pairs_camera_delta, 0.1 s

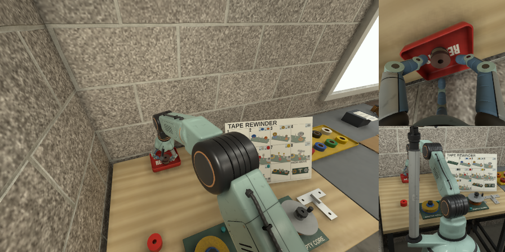R -127 148 773, -11 67 74, -85 -45 28, 64, tips 0 -40 146, 34 20 146, -35 20 146. Base. Camera 619, 0 -81 -58

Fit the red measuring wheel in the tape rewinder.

position x=-4 y=-11 z=-34 rotation rx=-1.6 ry=+0.0 rz=-1.3 grip=+1 thumb thumb_x=+0 thumb_y=+0 thumb_z=+0 index index_x=+1 index_y=+1 index_z=+0 middle middle_x=+0 middle_y=+0 middle_z=+0 | base forward=+0 left=+0 turn_left=+0.0
